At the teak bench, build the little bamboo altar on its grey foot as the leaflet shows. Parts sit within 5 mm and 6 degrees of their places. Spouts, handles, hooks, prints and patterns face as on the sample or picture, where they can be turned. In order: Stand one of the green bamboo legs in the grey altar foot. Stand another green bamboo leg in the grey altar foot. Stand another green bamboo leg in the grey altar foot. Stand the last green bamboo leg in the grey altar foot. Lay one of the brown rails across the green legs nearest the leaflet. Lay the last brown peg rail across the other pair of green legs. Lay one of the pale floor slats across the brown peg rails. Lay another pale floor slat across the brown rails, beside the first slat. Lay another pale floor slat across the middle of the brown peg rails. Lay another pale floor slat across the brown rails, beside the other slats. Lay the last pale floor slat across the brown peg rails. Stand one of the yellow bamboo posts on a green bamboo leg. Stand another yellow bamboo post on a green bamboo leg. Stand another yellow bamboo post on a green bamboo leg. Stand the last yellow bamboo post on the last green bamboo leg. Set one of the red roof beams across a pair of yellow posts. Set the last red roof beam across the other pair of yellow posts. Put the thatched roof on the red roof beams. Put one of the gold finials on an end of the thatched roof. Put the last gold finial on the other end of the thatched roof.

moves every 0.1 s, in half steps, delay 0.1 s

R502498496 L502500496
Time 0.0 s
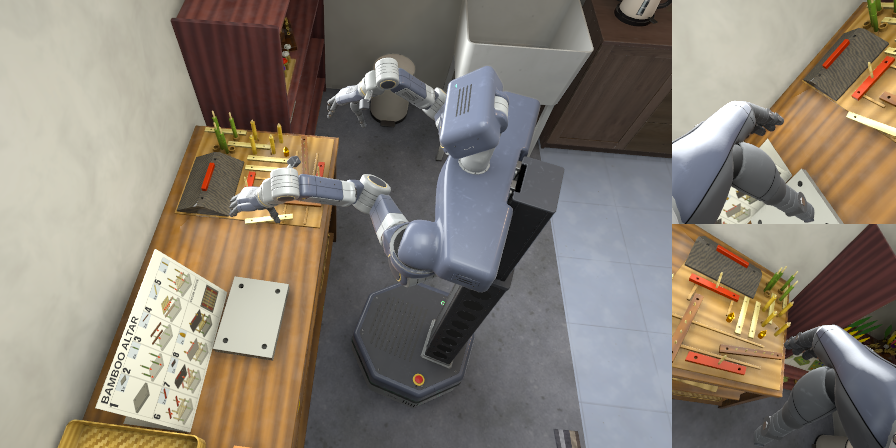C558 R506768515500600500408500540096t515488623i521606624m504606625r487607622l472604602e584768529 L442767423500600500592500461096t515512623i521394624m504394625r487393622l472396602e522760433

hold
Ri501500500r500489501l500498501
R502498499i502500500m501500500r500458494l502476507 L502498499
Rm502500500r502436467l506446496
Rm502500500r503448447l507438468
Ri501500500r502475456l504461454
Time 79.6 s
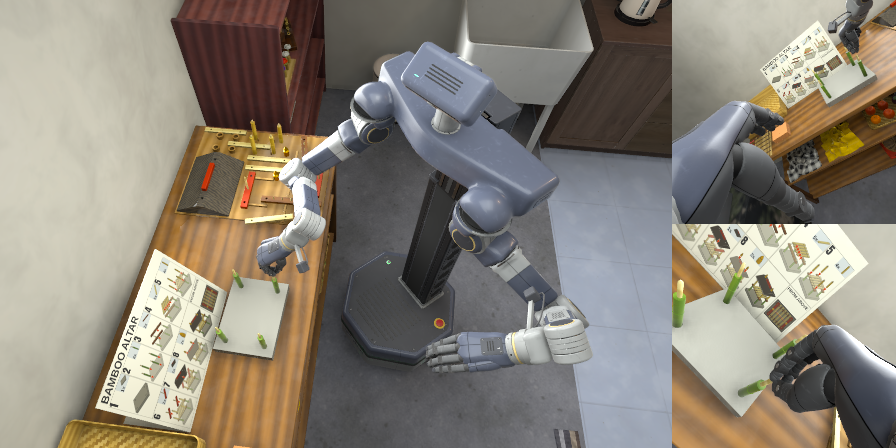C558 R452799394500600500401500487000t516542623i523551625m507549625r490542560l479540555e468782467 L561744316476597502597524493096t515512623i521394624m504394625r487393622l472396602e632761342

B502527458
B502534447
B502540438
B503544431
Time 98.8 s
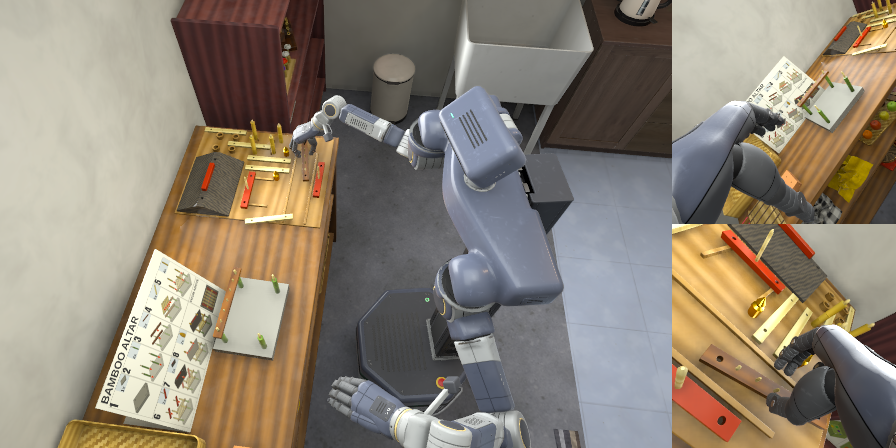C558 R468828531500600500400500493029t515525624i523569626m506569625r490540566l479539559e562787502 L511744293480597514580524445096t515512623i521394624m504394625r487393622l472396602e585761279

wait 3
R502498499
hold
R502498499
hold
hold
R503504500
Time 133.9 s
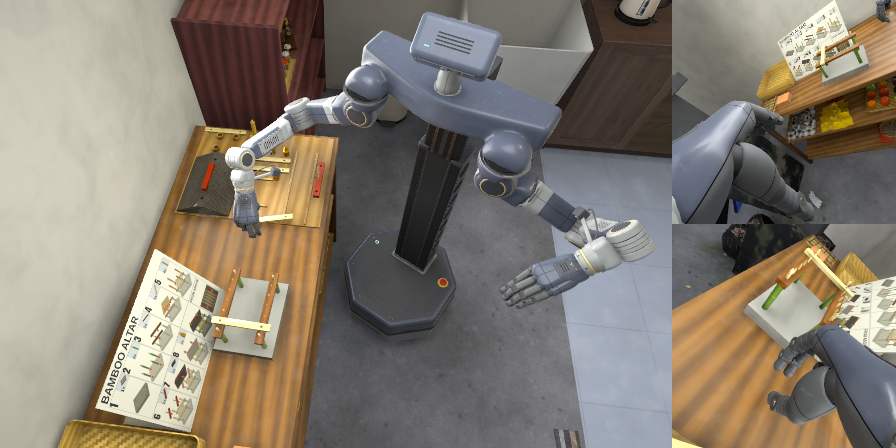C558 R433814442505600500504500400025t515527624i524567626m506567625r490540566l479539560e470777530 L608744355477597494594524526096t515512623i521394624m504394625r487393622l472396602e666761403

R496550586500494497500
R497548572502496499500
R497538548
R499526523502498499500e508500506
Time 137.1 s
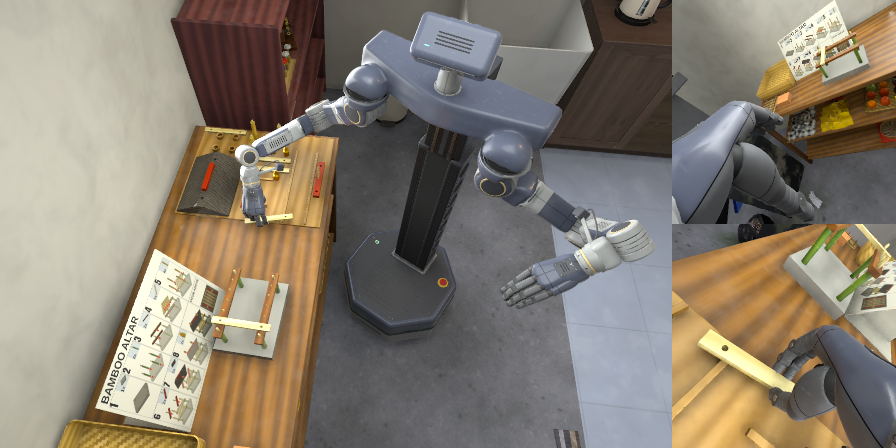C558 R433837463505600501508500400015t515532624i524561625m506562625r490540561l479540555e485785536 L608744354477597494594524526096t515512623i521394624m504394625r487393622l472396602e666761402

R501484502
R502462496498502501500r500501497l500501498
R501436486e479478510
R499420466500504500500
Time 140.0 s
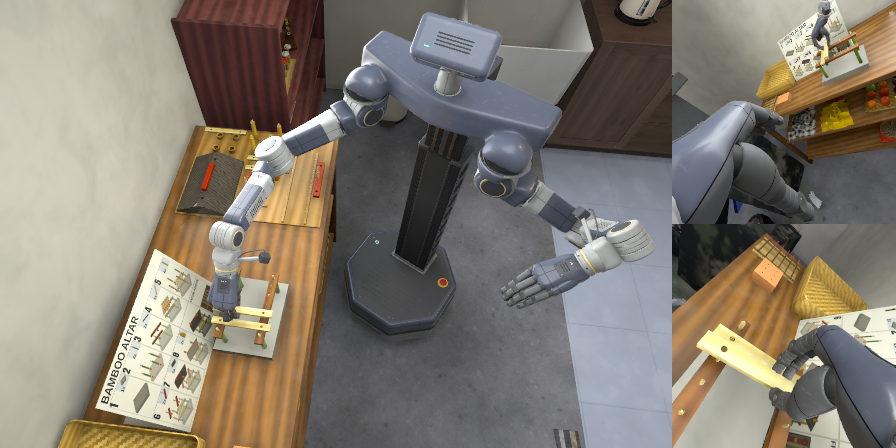C558 R426801365500600499484499401015t515532624i524561625m506562625r490543556l478541551e453755465 L608744354477597494594524526096t515512623i521394624m504394625r487393622l472396602e666761403

R498500504
hold
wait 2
R501500504
R501502504503502500500
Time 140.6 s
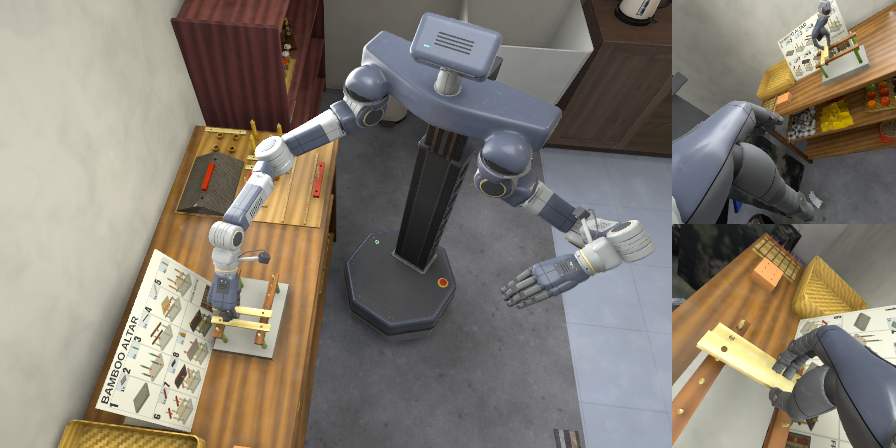C558 R426802365500600499484499401015t515532624i524561625m506562625r490543556l478541551e453756465 L608744354477597494594524526096t515512623i521394624m504394625r487393622l472396602e666761403

R500508503
R500510503
R501512504
R500512503
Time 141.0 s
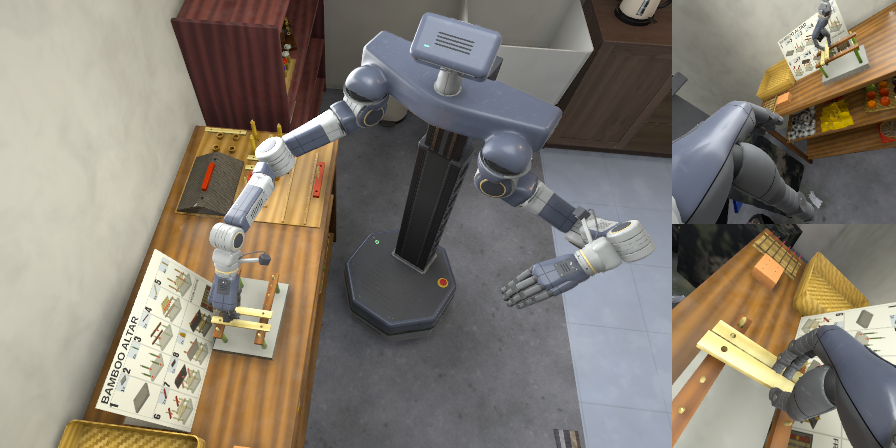C558 R426803366500600501483501401015t515532624i524561625m506562625r490543556l478541551e453756465 L608744354477597494594524526096t515512623i521394624m504394625r487393622l472396602e666761403

R500512503
R500510503
R501508504
R503506503
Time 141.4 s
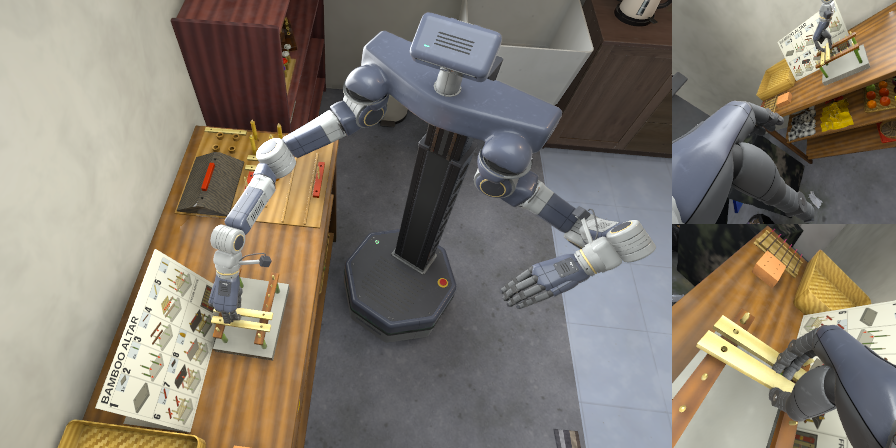C558 R426806366500600501483501401015t515532624i524561625m506562625r490543556l478541551e454757465 L608744354477597494594524526096t515512623i521394624m504394625r487393622l472396602e666761403

hold
hold
hold
hold
Rt501509498i499495499m500496499
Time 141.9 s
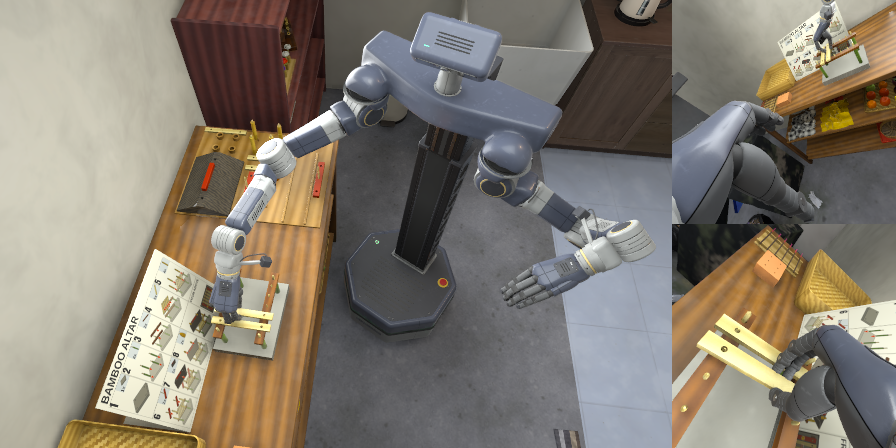C558 R426807366500600500483500401015t515531624i524561625m506561625r490543556l478541551e454758465 L608744354477597494594524526096t515512623i521394624m504394625r487393622l472396602e666761403

Rt500501500i500500501m500500501
Rt500499500i500502500m500502500
Rt500498500i500503500m500503500
Ri500502499
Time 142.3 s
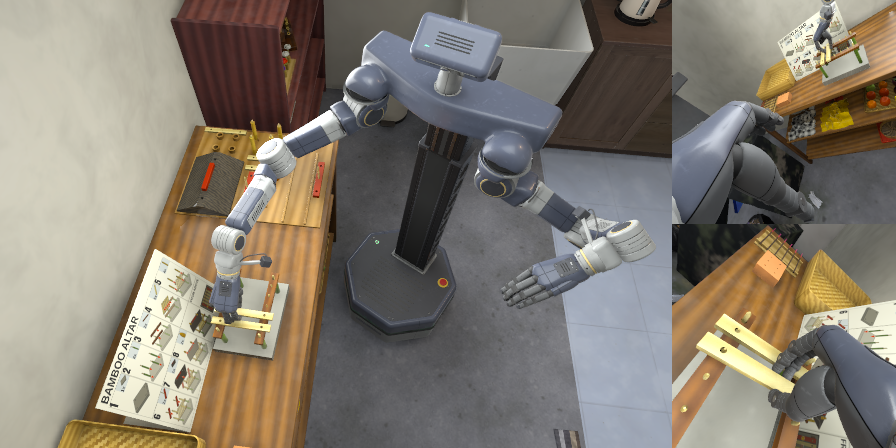C558 R426807366500600500483500401018t515529625i524562626m506562625r490543556l478541551e454758465 L608744354477597494594524526096t515512623i521394624m504394625r487393622l472396602e666761403

hold
Ri500502500
Rm500503500
R498496501m500503501
R498486501
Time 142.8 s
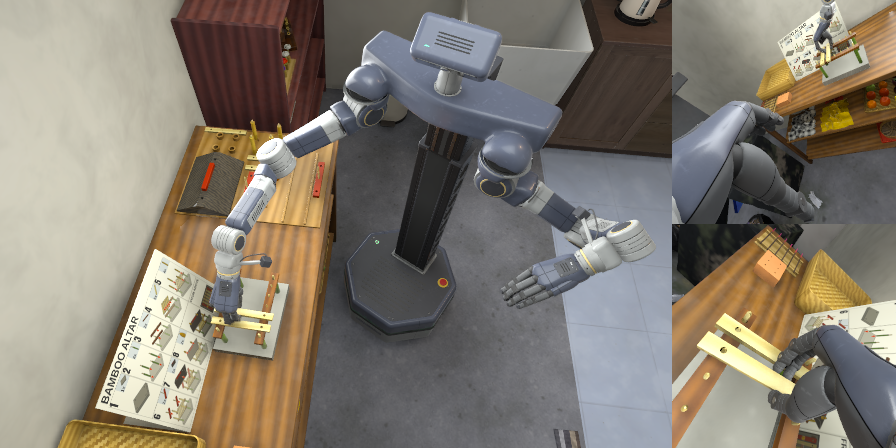C558 R426807366500600500483500401020t515529624i524563625m506563624r490543556l478541551e454758465 L608744354477597494594524526096t515512623i521394624m504394625r487393622l472396602e666761403

R498466504500504500500i500502500m500503501e490478501
R499438508500508500500m500501500r500499502l500499501
R495422528500516500500t500498500i500503500m500502500r500496504l501497503
R489422560500526500500i500502500r500499505l501498505
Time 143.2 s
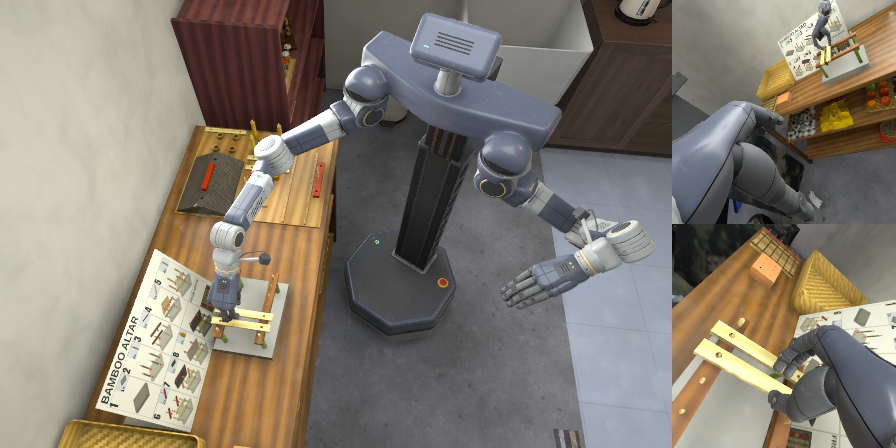C558 R426800366500600501480501402022t515529624i524565625m506566625r490543556l478541551e452754466 L608744354477597494594524526096t515512623i521394624m504394625r487393622l472396602e666761403

R482438585500534500500r500499503
R479458598500536500500r500500506e475488583
R479476603502536499500l500501503
R479486603502538499500r500499504l500500503
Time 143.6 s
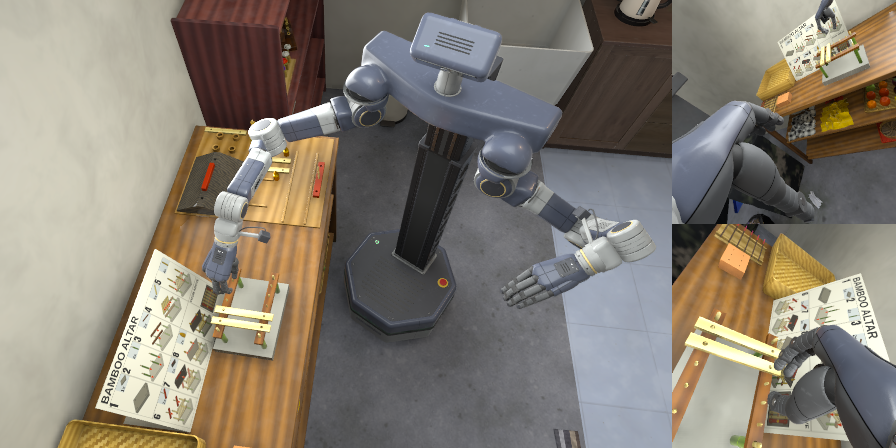C558 R423786382499600500458500409026t515527624i524567625m506568625r490541561l479539556e447750482 L608744354477597494594524526096t515512623i521394624m504394625r487393622l472396602e666761403

R479492601502538499500r500500502
R479496598502536499500l500500502
R481498594502536499500e504504565
R481500591500538500500e507504563
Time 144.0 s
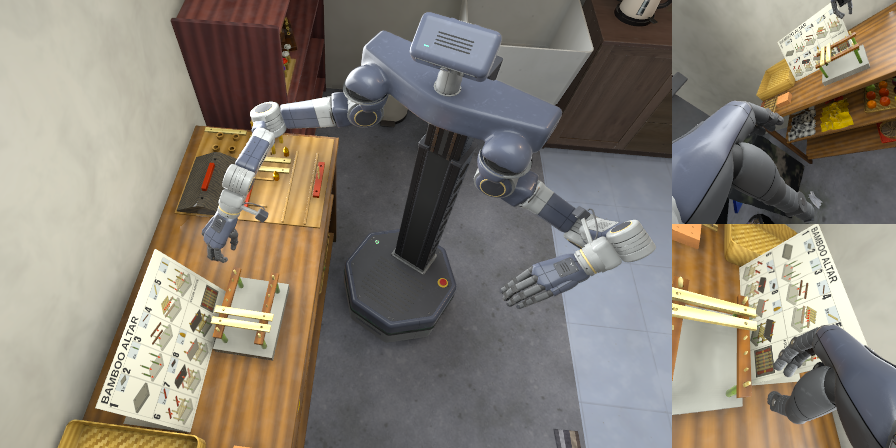C558 R419784404500600500435500424026t515527624i524567625m506568625r490540566l478539559e446752500 L608744354477597494594524526096t515512623i521394624m504394625r487393622l472396602e666761403

R481502591500538500500e512508559
R483506590502538499500e515510556
R483506587502536499500e515508551
R482506585500536500500
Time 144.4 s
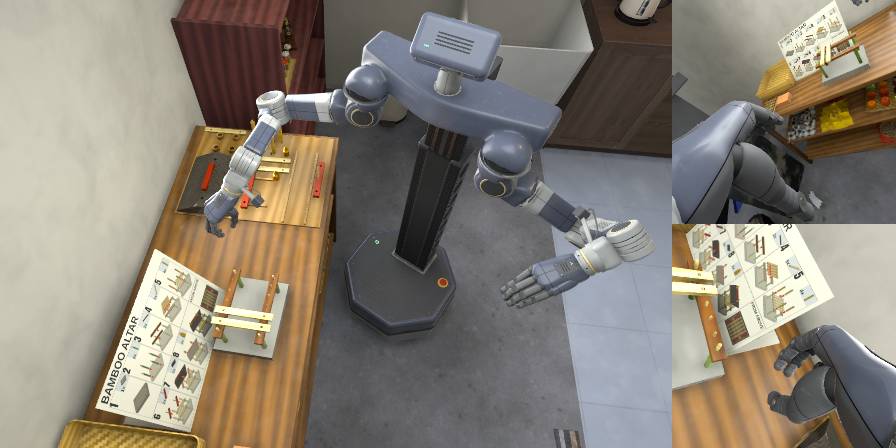C558 R416785424501600500416500446026t515527624i524567625m506568625r490540566l478539560e449754513 L608744354477597494594524526096t515512623i521394624m504394625r487393622l472396602e666761403

R483508584501538502500
R485508583503538500500
R483510581502536499500
R483512581500536500500e523506541
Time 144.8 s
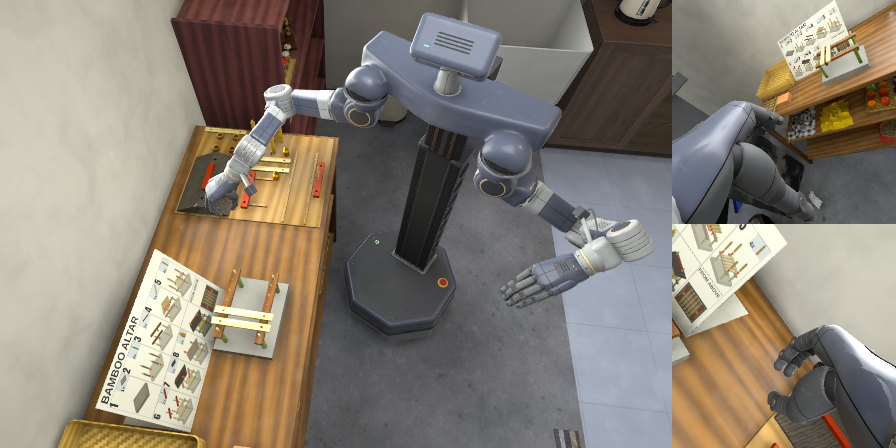C558 R413786442500600500404500472026t515527624i524567625m506568625r490540566l478539560e454757524 L608744355477597494594524526096t515512623i521394624m504394625r487393622l472396602e666761402

R483512581500538500500
R483510581500538500500
R485512580500536500500
R485512580502536499500
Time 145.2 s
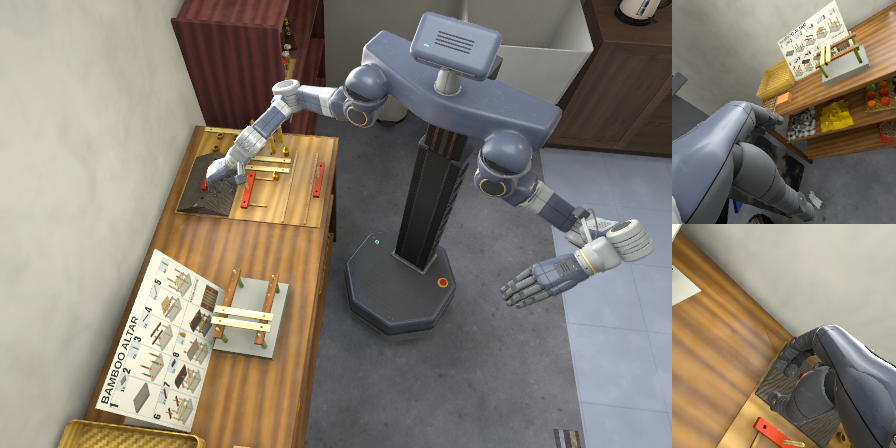C558 R410789459501600500400501500026t515527624i524567625m506568625r490540566l478539560e460759532 L608744355477597494594524526096t515512623i521394624m504394625r487393622l472396602e666761403

R485514580502538499500e521506527
R483514581501538502500e522506526
R483514581501538502500e523508523
R485516580500538500500e521506521
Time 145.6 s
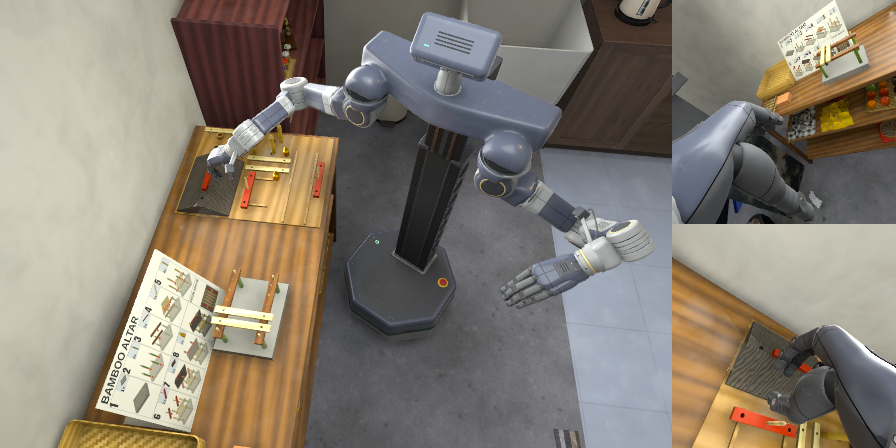C558 R407792477500600500404500528026t515527624i524567625m506568625r490540566l478539560e466762538 L608744354477597494594524526096t515512623i521394624m504394625r487393622l472396602e666761402

R483516578500536500500
R485518580500536500500
R483518581500538500500
R483518581500538500500
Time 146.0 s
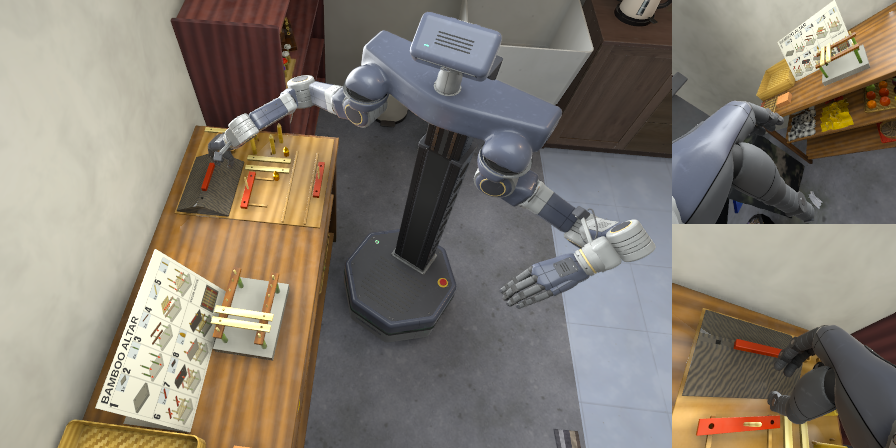C558 R404796494500600500415501553026t515527624i524567625m506568625r490540566l478540560e471764542 L608744354477597494594524526096t515512623i521394624m504394625r487393622l472396602e666761402

R485518583503536500500e515504511
R485522583502536499500e513502512
R483522584500538500500e511502509
R483522584501538502500e511504506
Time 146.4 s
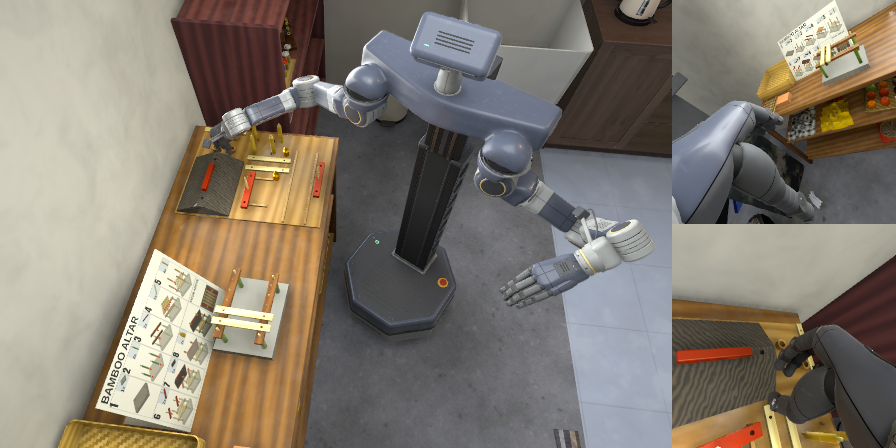C558 R400800512501600500433501575026t515527624i524567625m506568625r490540566l478540560e474765545 L608744354477597494594524526096t515512623i521394624m504394625r487393622l472396602e666761402

R484524585501538502500e508504503
R483526587500538500500e504502502
R483528590500536500500
R481530591501536502500
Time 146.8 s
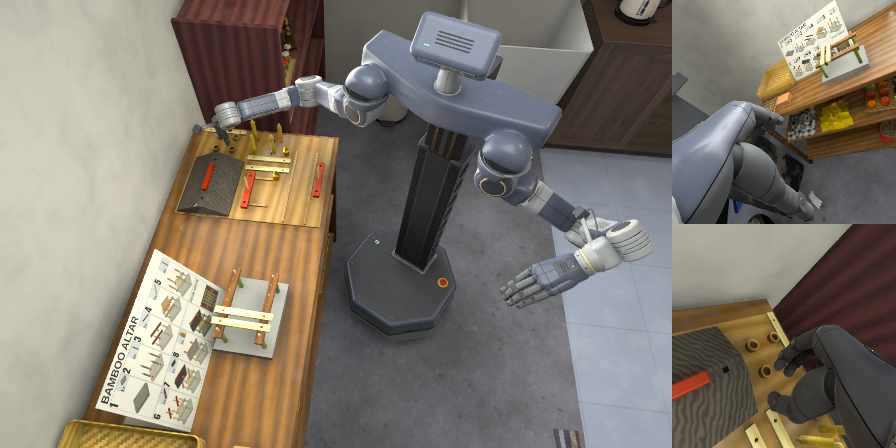C558 R397806531501600499458501591026t515527624i524567625m506568625r490540566l478540560e476766545 L608744355477597494594524526096t515512623i521394624m504394625r487393622l472396602e666761402

R483534592501538502500
R481538594500538500500
R481542594500536500500e478488487
R481548594501536502500e470486481
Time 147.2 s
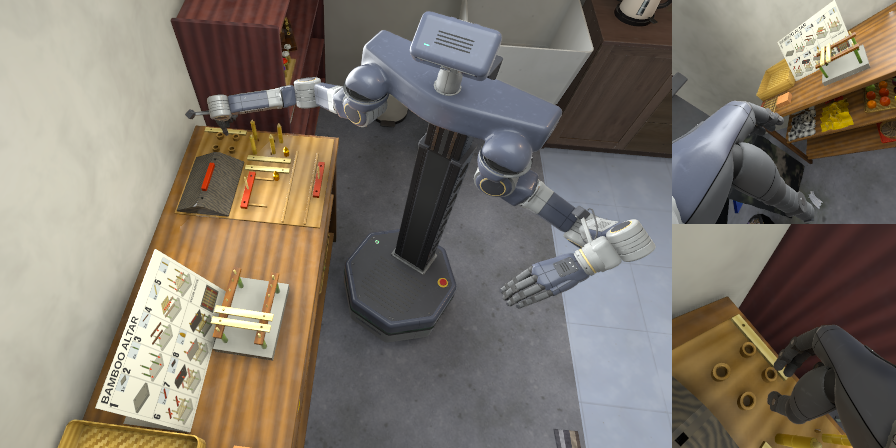C558 R394814551501600499485501599026t515527624i524567625m506568625r490540566l478540560e474766544 L608744355477597494594524526096t515512623i521394624m504394625r487393622l472396602e666761402

R485552583501532502500e466490471
R489552557501524502500e465494467
R493540535501516502500
R498526515501508502500
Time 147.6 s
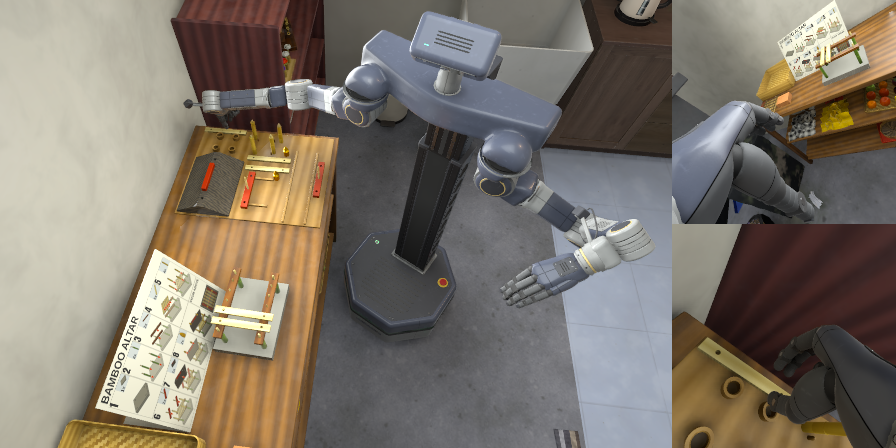C558 R391825568501600499508501600026t515527624i524567625m506568625r490540566l478540560e467764538 L607744355477597494594524526096t515512623i521394624m504394625r487393622l472396602e666761402

R500512506501504502500
hold
hold
hold
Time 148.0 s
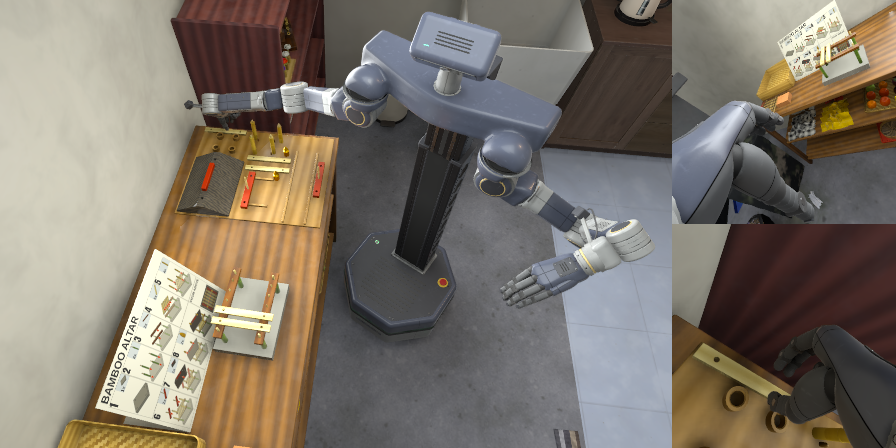C558 R390829570500600500513500599026t515527624i524567625m506568625r490540566l478540560e464764535 L607744355477597494594524526096t515512623i521394624m504394625r487393622l472396602e666761402

hold
hold
hold
R503500497
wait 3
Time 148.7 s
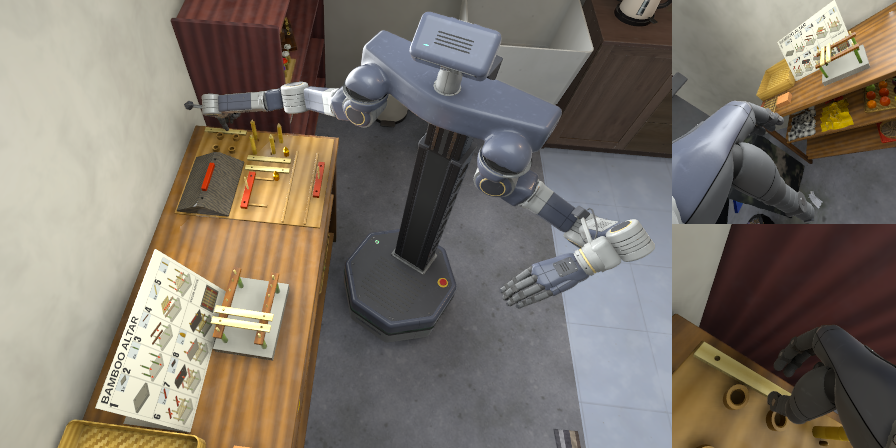C558 R391829570500600500513500599026t515527624i524567625m506568625r490540566l478540560e465764535 L607744355477597494594524526096t515512623i521394624m504394625r487393622l472396602e666761402

R500504500
R502510499
R503520500
R501526502
R501526502
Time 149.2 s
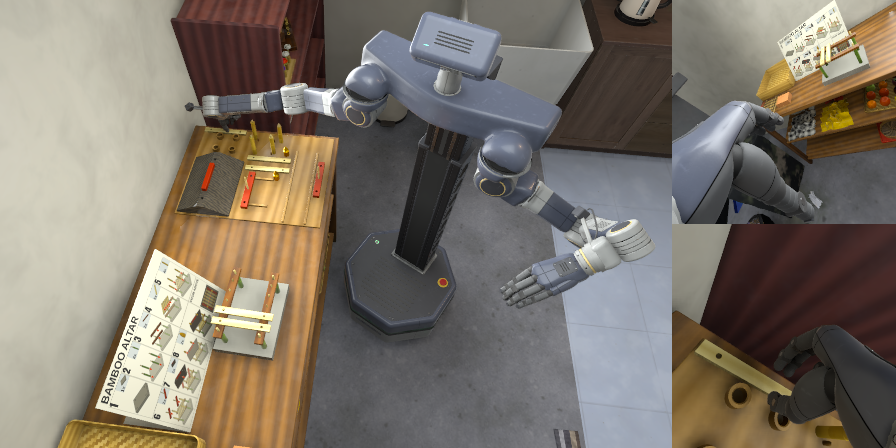C558 R391831570500600500513500599026t515527624i524567625m506568625r490540566l478540560e464765534 L608744355477597494594524526096t515512623i521394624m504394625r487393622l472396602e666761402

R501524502
R503518500
R502510499t500504500i500496500m500495500
R501504502t500505500
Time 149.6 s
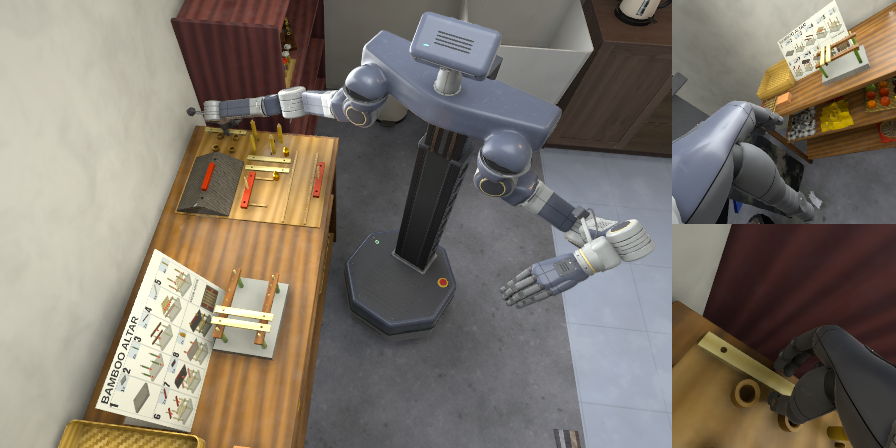C558 R391837570500600500513500599026t515527624i524567625m506568625r490540566l478540560e463766532 L607744355477597494594524526096t515512623i521394624m504394625r487393622l472396602e666761402

Ri500495500m500494500
Rt500505500i500495500m500494500
R501502502t501500500i500495500m500499500
Rt501504499i500499500m500498499
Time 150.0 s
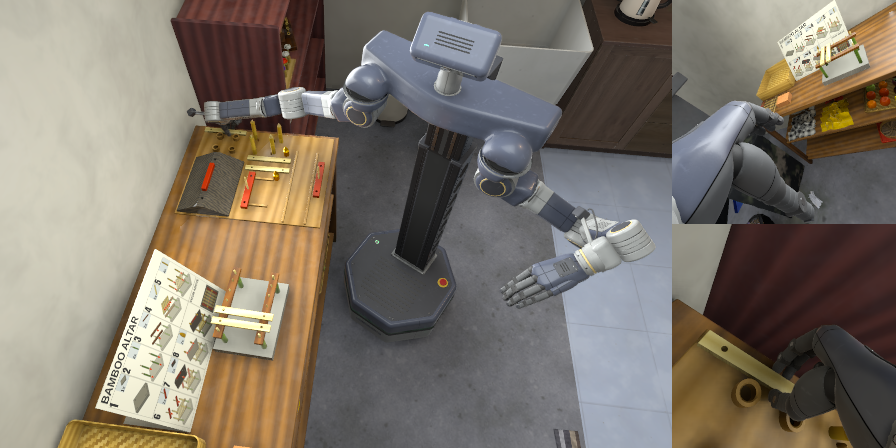C558 R390837570500600500513500599018t515530625i524563626m506562626r490540566l478540560e463766531 L608744355477597494594524526096t515512623i521394624m504394625r487393622l472396602e666761402

Rt501512496i499497498m500496497r500500498l501500498
Rt502519494i499494497m499492496r500500497
Rt502520493i498492497m499491496l501500497
R501500502t502518494r500500497
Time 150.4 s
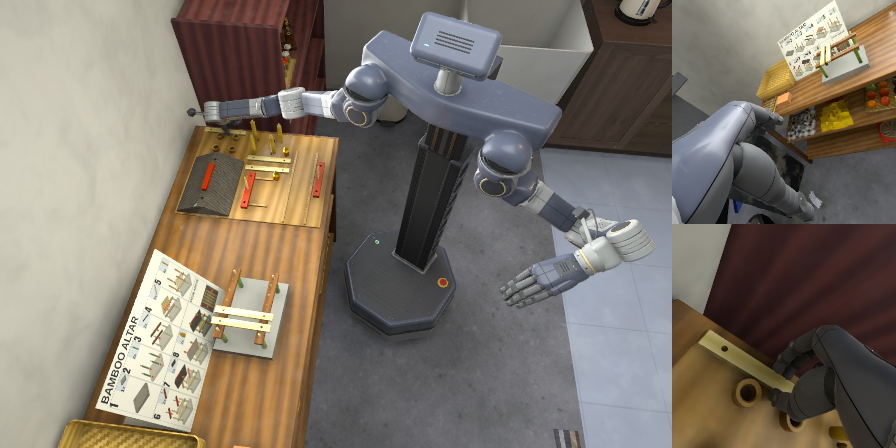C558 R390837570500600500512500599016t515531624i524562625m507562625r490540564l479540558e463766531 L608744355477597494594524526096t515512623i521394624m504394625r487393622l472396602e666761402

R501490502500498500500r500500497l500500498
R503474500500496500500l500500498
R503442497500488500500i499491497r500500497l500500498
R503414492500478500500
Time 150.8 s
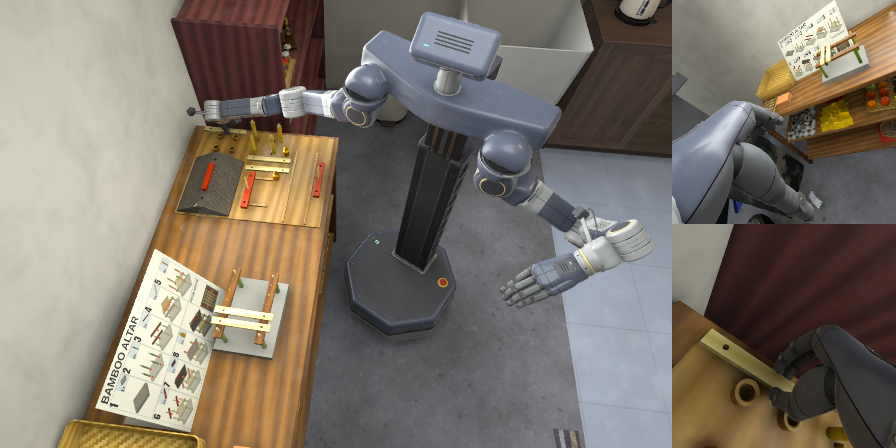C558 R390835569500600500511500599015t515532624i523562625m506562625r490540561l479540555e464766533 L607744355477597494594524526096t515512623i521394624m504394625r487393622l472396602e666761402

R507398483502472499500r500501497l500501498e536482556
R510394472500468497500e532474552
R510396460500466497500e526474541
R511402448500464497500r499501498l500501498
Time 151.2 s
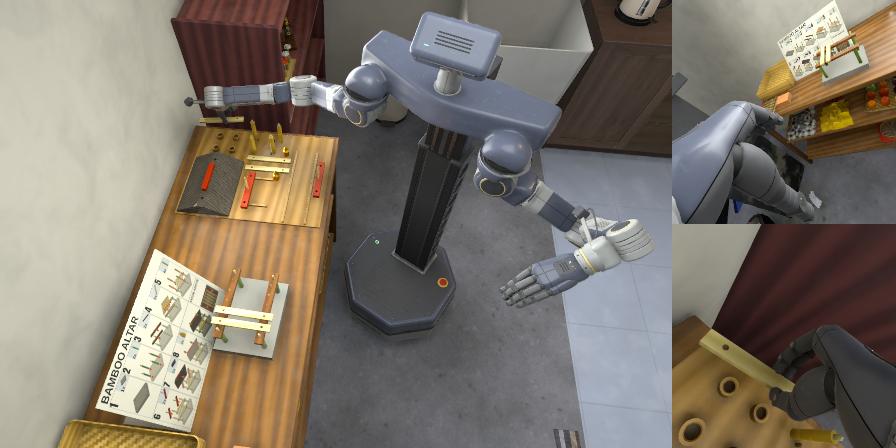C558 R391815566501600501491500600015t515532624i523562625m506562625r490541558l479540553e472763544 L608744355477597494594524526096t515512623i521394624m504394625r487393622l472396602e666761402

R513410438499462496500
R514418432500462494500
R518426426500462494500t501517495r500502499e501474513
R518434423502464496500e497474508
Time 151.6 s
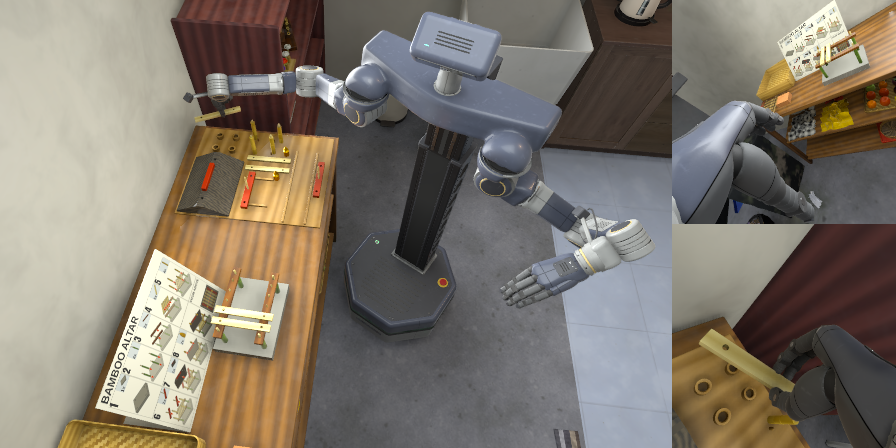C558 R394795553503600502464500593015t515532624i523562625m506562625r490542556l478541551e476758550 L608744355477597494594524526096t515512623i521394624m504394625r487393622l472396602e666761402

R518444420503464495500e491478502
R518450415503462495500e487480498
R518456415503462495500e485482495
R520460416503462495500e481480490
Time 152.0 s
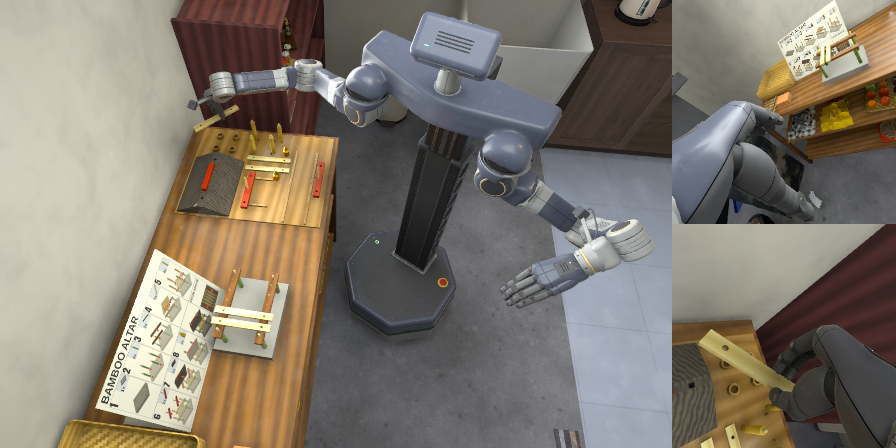C558 R397782535506600506440499580015t515532624i523562625m506562625r490543556l478541551e474753551 L608744355477597494594524526096t515512623i521394624m504394625r487393622l472396602e666761402

R521466415503462495500e481486487
R521468415502464496500e478484484
R518474415503464497500e476484481
R518476415503462497500e474486480
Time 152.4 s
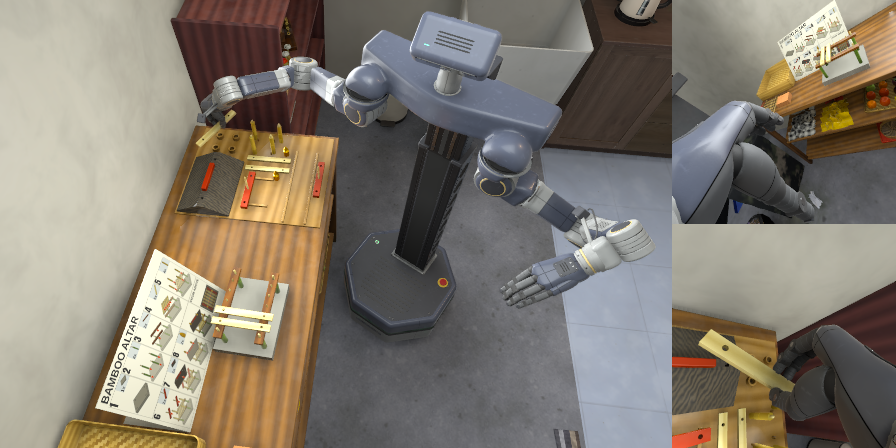C558 R401775516507599510420500560015t515532624i523562625m506562625r490543556l478541551e470750548 L608744355477597494594524526096t515512623i521394624m504394625r487393622l472396602e666761402

R521478415503462497500e475488477
R523482414502464499500e473490473
R523484414502464499500e473490473
R521486415500462500500e475492471
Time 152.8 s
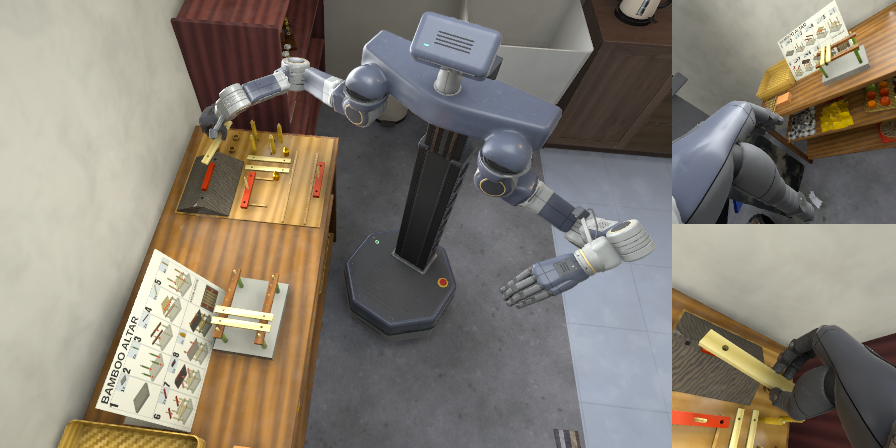C558 R404770497505599515406500535015t515532624i523562625m506562625r490543556l478541551e464747543 L608744354477597494594524526096t515512623i521394624m504394625r487393622l472396602e666761402

R521488415500462500500e475492469
R523492416499462498500e477496467
R523494416497462500500e478498466
R521494415497462500500e478500466
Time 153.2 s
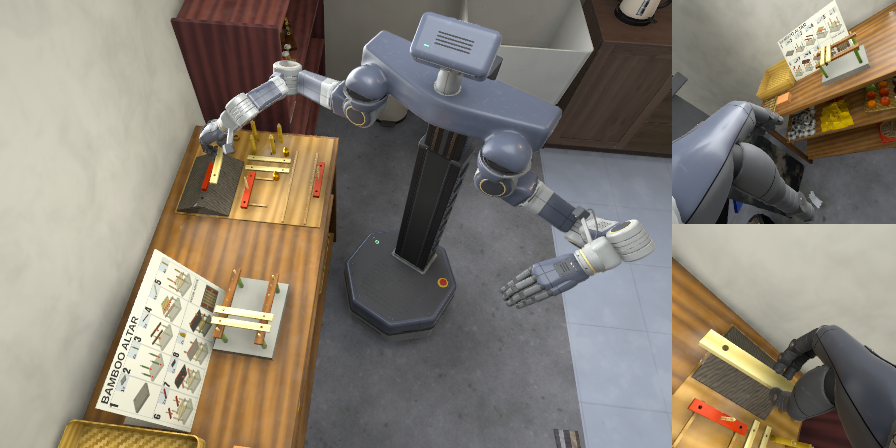C558 R408768478501599517400500507015t515532624i523562625m506562625r490543556l478541551e458745537 L608744354477597494594524526096t515512623i521394624m504394625r487393622l472396602e666761402

R521496415496462501500e480498465
R521500415494464500500
R523502414495464497500
R521502415495462497500
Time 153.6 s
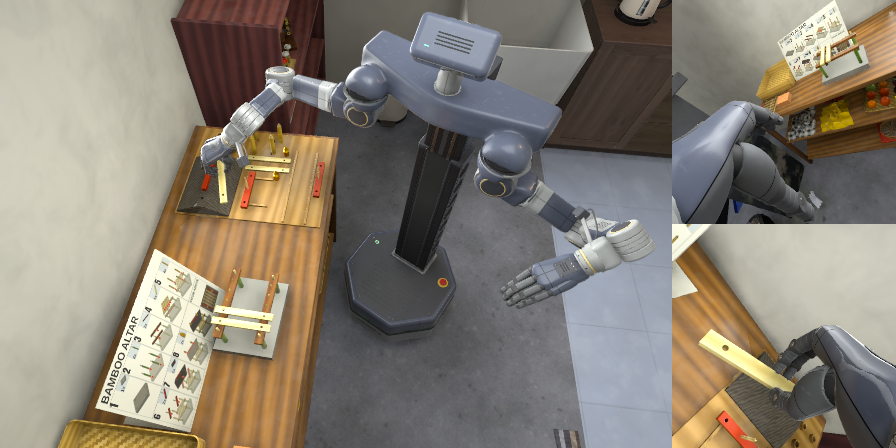C558 R411767458497599514402500478015t515532624i523562625m506562625r490543556l478541551e454745529 L608744354477597494594524526096t515512623i521394624m504394625r487393622l472396602e666761402

R521504415493462498500
R520508413493464498500e486506459
R521510412493464498500t500517494e486506454
R521510412492462497500e489510454
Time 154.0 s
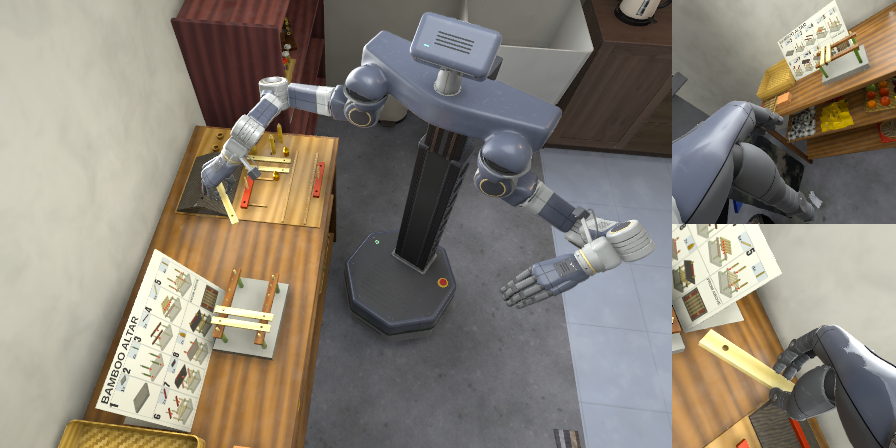C558 R415769439496599509412501452015t515532624i523562625m506562625r490543556l478541551e449746520 L608744354477597494594524526096t515512623i521394624m504394625r487393622l472396602e666761403

R523514411493462495500e489508448
R522516409493464495500
R523522408493464495500
R522524406496462495500
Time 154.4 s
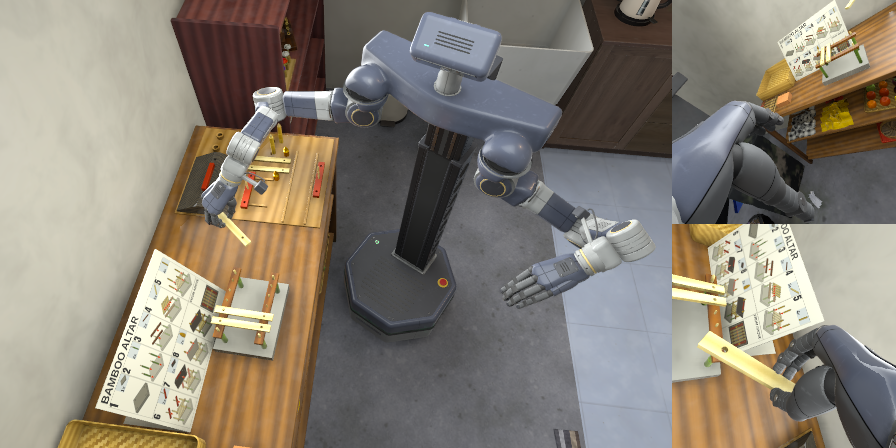C558 R419772418497600504429500429015t514532624i523562625m506562625r490543556l478541551e447748508 L608744354477597494594524526096t515512623i521394624m504394625r487393622l472396602e666761403

R522530406496462495500
R522534404496464495500
R523542405497464497500e505506427
R522548406496464498500
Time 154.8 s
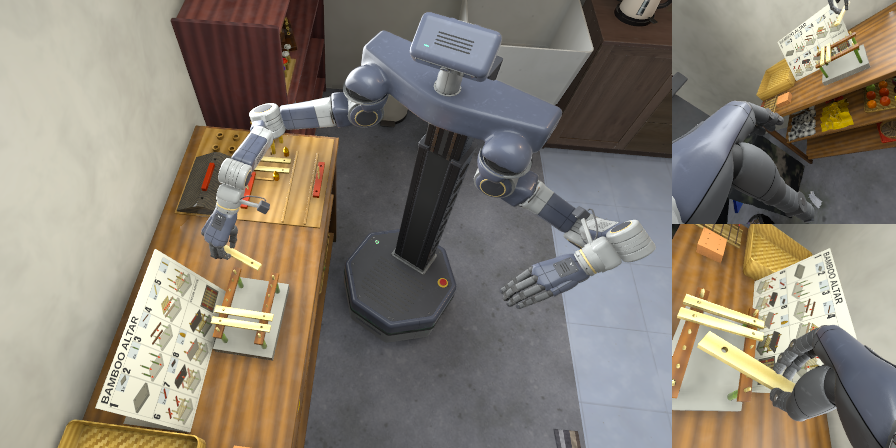C558 R423779397500600501452501412015t514532624i523562625m506562625r490543556l478541551e446751493 L608744354477597494594524526096t515512623i521394624m504394625r487393622l472396602e666761403

R518558415496466498500
R518568426499470498500
R512568450499476498500
R506560473497482500500
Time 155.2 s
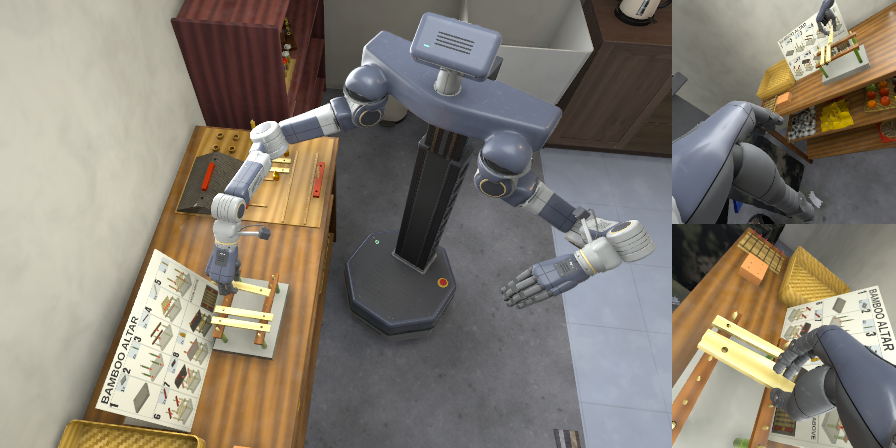C558 R427791377502600500476501403015t514532624i523562625m506562625r490543556l478541551e449754477 L608744354477597494594524526096t515512623i521394624m504394625r487393622l472396602e666761403

R502542490498488501500
R500522500
hold
hold
